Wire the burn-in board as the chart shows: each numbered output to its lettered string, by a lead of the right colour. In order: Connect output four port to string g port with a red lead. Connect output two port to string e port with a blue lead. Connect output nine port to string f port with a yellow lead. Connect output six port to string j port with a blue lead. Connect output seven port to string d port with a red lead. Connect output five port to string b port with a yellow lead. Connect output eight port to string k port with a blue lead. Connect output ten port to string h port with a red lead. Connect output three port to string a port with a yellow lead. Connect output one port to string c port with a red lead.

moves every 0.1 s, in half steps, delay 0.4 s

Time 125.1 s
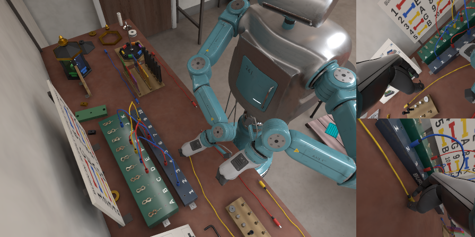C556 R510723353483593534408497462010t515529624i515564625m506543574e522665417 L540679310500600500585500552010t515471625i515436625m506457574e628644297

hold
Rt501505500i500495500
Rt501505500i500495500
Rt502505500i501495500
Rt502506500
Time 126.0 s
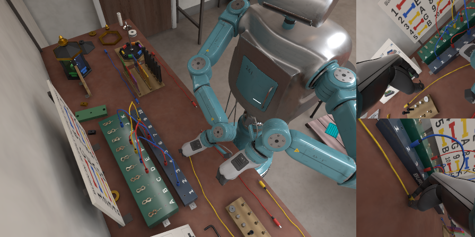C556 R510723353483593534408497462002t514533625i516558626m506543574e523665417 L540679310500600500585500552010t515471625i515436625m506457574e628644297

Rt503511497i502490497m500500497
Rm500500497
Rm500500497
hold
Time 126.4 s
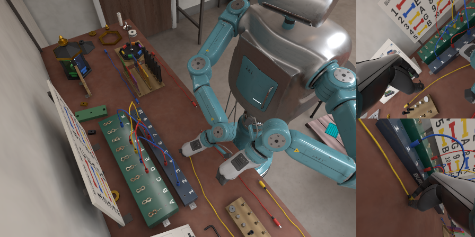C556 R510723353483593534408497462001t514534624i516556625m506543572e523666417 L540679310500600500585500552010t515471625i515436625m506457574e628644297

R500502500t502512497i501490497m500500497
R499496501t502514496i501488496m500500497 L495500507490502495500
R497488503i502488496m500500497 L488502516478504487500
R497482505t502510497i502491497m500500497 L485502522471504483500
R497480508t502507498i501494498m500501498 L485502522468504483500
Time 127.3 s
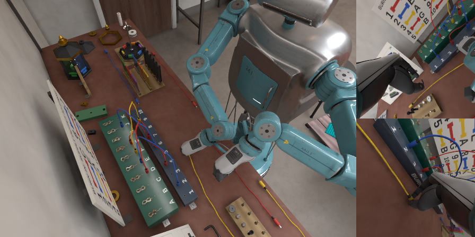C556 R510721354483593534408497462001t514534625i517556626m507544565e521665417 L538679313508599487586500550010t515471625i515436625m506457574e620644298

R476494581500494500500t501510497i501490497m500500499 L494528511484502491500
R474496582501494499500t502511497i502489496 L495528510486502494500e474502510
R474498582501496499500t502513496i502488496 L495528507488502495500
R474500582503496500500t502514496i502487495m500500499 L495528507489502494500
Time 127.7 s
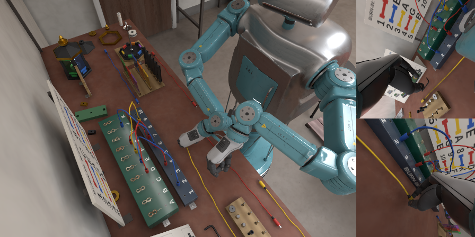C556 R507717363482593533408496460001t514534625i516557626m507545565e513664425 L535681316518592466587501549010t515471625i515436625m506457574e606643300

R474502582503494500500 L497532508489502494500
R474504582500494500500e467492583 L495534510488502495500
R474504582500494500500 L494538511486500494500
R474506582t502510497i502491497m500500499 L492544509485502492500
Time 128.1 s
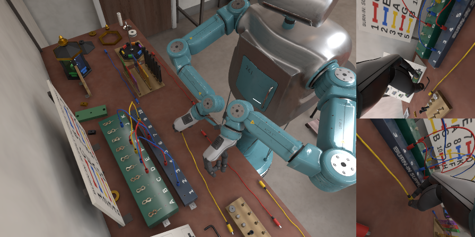C556 R501716380481593532410496456001t514534624i516556626m507545564e501664441 L534687318522587455588502547010t515471625i515436625m506457574e600644302

R476510581503496500500t502507498i501495498 L491550511482502492500
R477516579501494499500m500500501 L492556512481502490500
R479520567500494500500m500500502e498492576 L490562509479502492500e462528529
R483522550t501507498i501493498e501494555 L487566504481502493500e466528531
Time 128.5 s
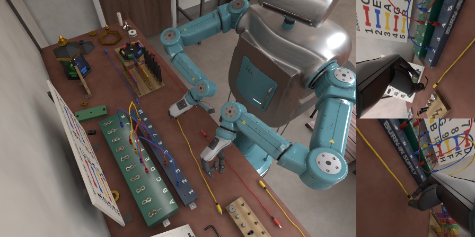C556 R495716397479593531412496452001t514534625i516556626m507545563e494663459 L534694319526581448589501546010t515471625i515436625m506457574e595648305

R488520529 L489558499485500495500
R494518514 L490544498490500498500
R497510505m500499501 L493524498
hold
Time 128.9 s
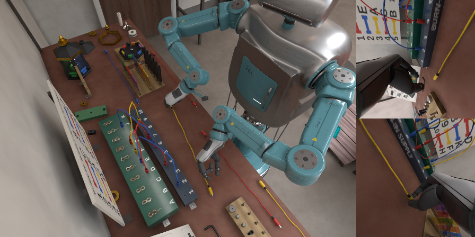C556 R490720414478593530414496449001t514534625i516557626m507545564e492662477 L532706321531571436589502545010t515471625i515436625m506457574e587654310

Rt501508498i501492498 L500500500500500500500
R500504500t501509498i501491497
Rt502510497i502489496m500501499 L500500500
R500502500t501508498i501492497 L500500500500502500500
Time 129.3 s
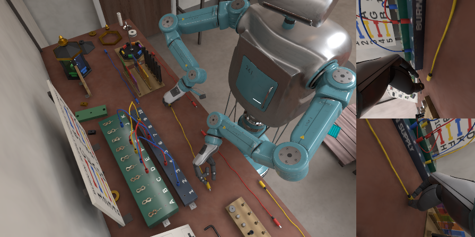C556 R489723418477593530415496448001t514534625i516557626m507545565e492662482 L530715320532565431589503545010t515471625i515436625m506457574e583659315

R500494500503500500500t500502499i500498499m500500499 L500500500500508500500
R500484500508500503500t500499500i500501500m500499501 L497500500500512500500
R502480496516500509500t500499500i500502500m500499501 L497500500500512500500
R503482495523500514500t500498500i500502500 L500500500499508499500
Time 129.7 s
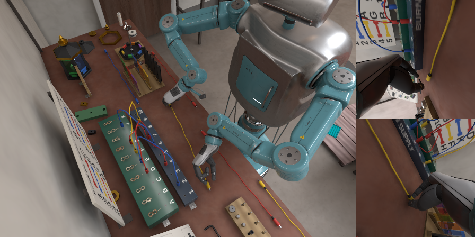C556 R489723418477593530414496448001t514534625i516556626m507544565e492662482 L530715320532565431589504545010t515471625i515436625m506457574e583659315

R505488493525500516500t501498500i500503500 L501500499500506500500
R503490495527500516500t500494500i499507500m500500502e501494438 L500500500500506500500
R505492493527502516500t501497500i499506500m500500505e500478431
R505492493527502516500e500450419 L500500500500504500500
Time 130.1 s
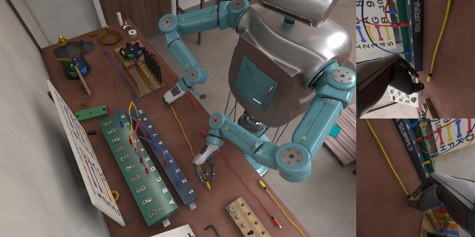C556 R489720418475590536415497448003t514533625i516558626m507544565e492661479 L529715320527564429592504538010t515471625i515436625m506457574e584658313

R503492495527500516500m499500505e505434412 L499500499500506500500
R503492497525500516500m499499503e512440420
R501494499515502508500m500500502e510468454 L500500500500502500500
Ri500499500m500500502
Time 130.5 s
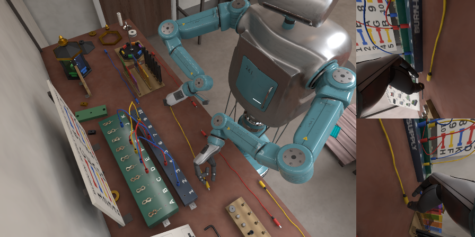C556 R489717417465578552415497448010t514529625i515564626m507544568e492659466 L529715320525564427594503535010t515471625i515436625m506457574e585658312

hold
hold
hold
hold
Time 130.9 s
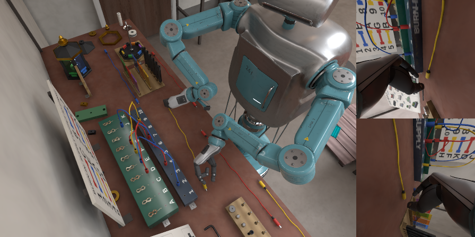C556 R489715417458564564415496448010t515529625i515565626m506543572e493648451 L529715320523564427595503532010t515471625i515436625m506457574e586657312

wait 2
R497496497500502500500e500490494 L495496497
R493492495499504501500e502482490 L489494497500502500500
R489496494499504501500e503484489 L485498498
R489504494500504500500e503490489 L485504498500502500500
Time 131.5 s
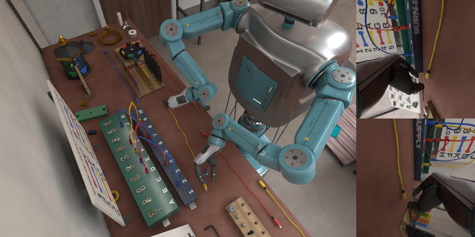C556 R489715417459564565415497448010t515529625i515565626m506543574e493648451 L529715320522564427595503532010t515471625i515436625m506457574e586657312

R495504497500504500500
L497502500
L499500501
R500500500
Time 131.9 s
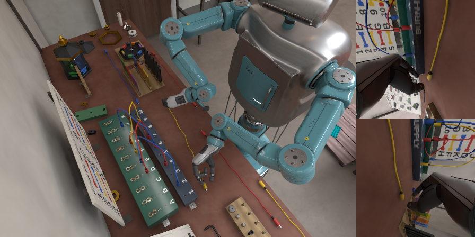C556 R488714416459564565414496450010t515529625i515565626m506543574e494646449 L527714320522564426595503531010t515471625i515436625m506457574e585657312

R500504500 L500502500
R500516500 L501516501500502500500
R499526501500502500500 L503528503501504501500
R497528500 L500530503
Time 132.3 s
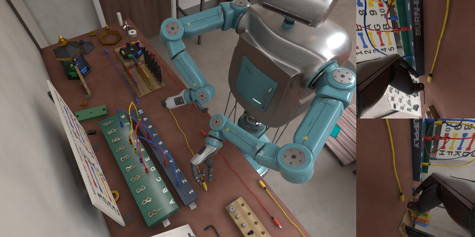C556 R487715416461564566413496451010t515529625i515565626m506543574e494645448 L526715319522564426595503531010t515471625i515436625m506457574e585657312

R500526500 L500526500e497508505
R500520500 L500520500
R500516500 L500516500
R500512500 L500514500
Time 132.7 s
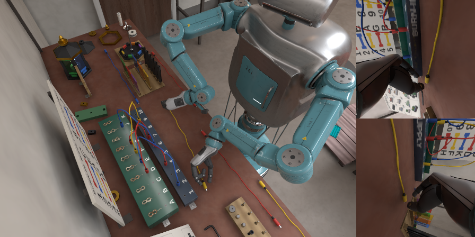C556 R487718416461564566412496452010t515529625i515565626m506543574e494648448 L526718320520564426596504529010t515471625i515436625m506457574e585659313

R500510500 L500510500
hold
hold
hold
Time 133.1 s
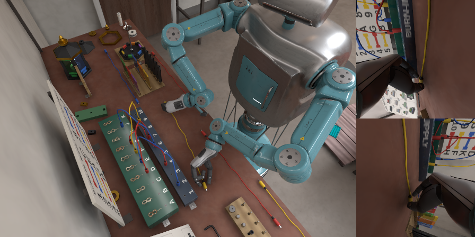C556 R487722416461564566412496452010t515529625i515565626m506543574e495651447 L526722320520565426596504529010t515471625i515436625m506457574e585661314

Rt501506500i500494500 Lt501494500i500505500
hold
Ri501493500 Li500505500
Rt502506500i501493500 Lt502494500i501505500
Rt502504500 Lt502494500i501505500
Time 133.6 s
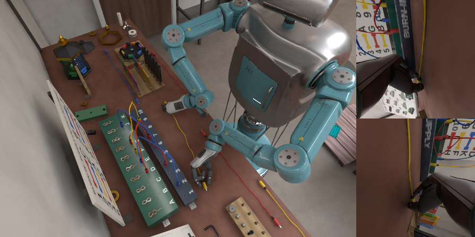C556 R487723416461564566412496452010t514529625i515564626m506543574e495651447 L526723320520565426596504529010t514471625i515436625m506457574e585661314

R500502500t502505499i501494498 Lt502498499i501502499
Rt502508497i502491496m500500497 Lt502495498i501506498m500500499
Rt502510496i502490495 Lt502491496i501510496m500500497
Rt502512496i502489496m500500497 Lt502490497
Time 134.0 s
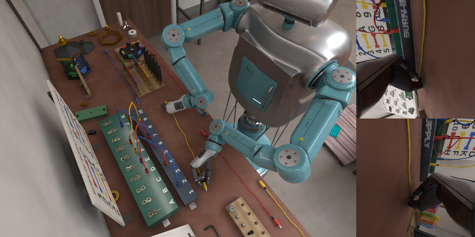C556 R487723416461564566412496452002t514534625i516558627m506543574e495651447 L526723320520565426596504529002t514466625i516441626m506457574e585661314

Ri502488497m500500497 Lm500500497
Rm500500497 Lm500500497
Lm500500497
Rm500500497 Lm500500497
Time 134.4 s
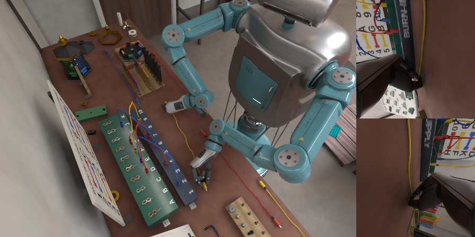C556 R487723416461564566412496452001t514535624i516557626m506543571e495651447 L526723320520565426596504529001t514465624i516442625m506456573e585661314

R497492497497500497500t502514496i502487495m500500497 L500492500503500500500t502489497i502512496m500500497
R493474493495500494500i502486495m500500497 L499472501506500500500m500500497
R488448487489500491500t502512497i502488496m500500497e487456525 L494446500513500502500t502490497i502510497m500500497
R486426478482500486500t502508498i501492497m500501498e485440535 L490424495522498504500t501493498i501506498m500500497
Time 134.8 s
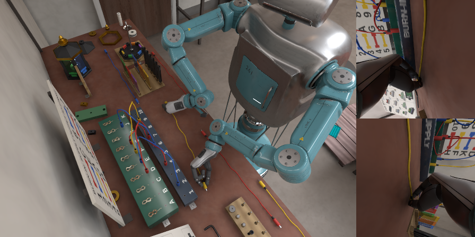C556 R487723416461564566412496452000t514535624i516557626m506543568e495651447 L526723320520565426596504529000t514464624i516442625m507456569e585661314

R483414469475500484500t501508498i500493498e486438545 L485414486529496506500t501494499i501505499m500499498
R482414465470500481500t501509497i500492497m500501500e489444550 L481412479534494508500t501494498i501506498m500499500
R484416464467500481500t501508498i501493498e491452551 L479416473535492509500i501506498
R484418464467500481500m500500501e494460548 L478418472536492511500m500500501
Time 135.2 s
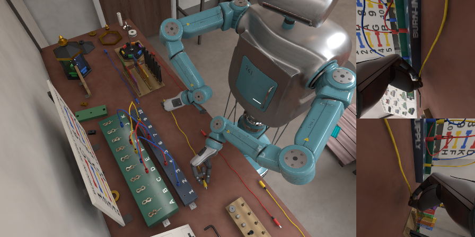C556 R486716414465570562412498452001t514535625i517557626m506544564e494647449 L525716320519570431596503529001t514465624i516442625m507456565e586658312

R484422464468500483500m500500502 L478422472535492512500
R484426464468500483500 L478426469533492513500
R486430464467500481500 L478432469535492515500m500500501
R487436461467500481500 L478436469535492515500e522476491
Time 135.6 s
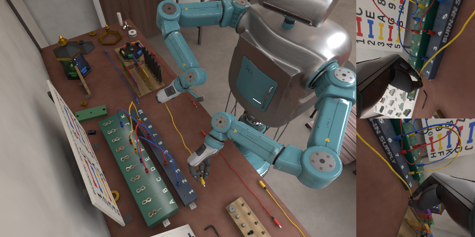C556 R483698406475586545412499453001t514534625i516557626m506545564e491635460 L521698316517586451594501534002t514465624i516442625m507455565e594648306

R488444460468500483500 L475442469535492515500
R488450460468500483500 L474450467535492515500
R488458460467500484500 L473460470533490516500
R490466458467500484500e499502511 L472466471532490517500
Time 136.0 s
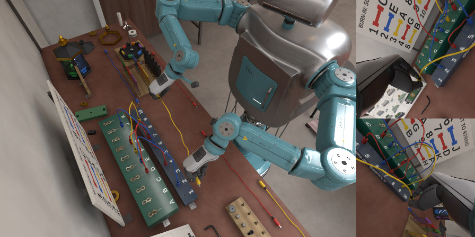C556 R480683397488597523412500453001t514535625i516558626m506545566e490629468 L516683311510597476592500540002t514465624i516442625m507455565e600643303

R493472456467500481500 L471472470532492517500
R493478453466500482500 L471478470532492517500
R494490452467500484500 L468488473532490517500
R494498452467502484500i501491497 L466496474532490517500
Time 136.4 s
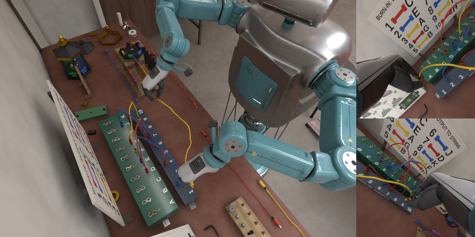C556 R478673387501600499412500452001t514535625i516558626m506545566e490629472 L510673305499600501589500546002t514465624i516442625m507455566e602640302

R497510446468500483500t501509498i501490497m500500499 L464508478530492519500
R499528442466500482500t501510497i501489496 L461522484530492522500
R502550439470500484500t501512496i502488496m500500498 L459540493529492520500
R503572441472500487500t501513496i502487496e501558477 L461556505525494516500
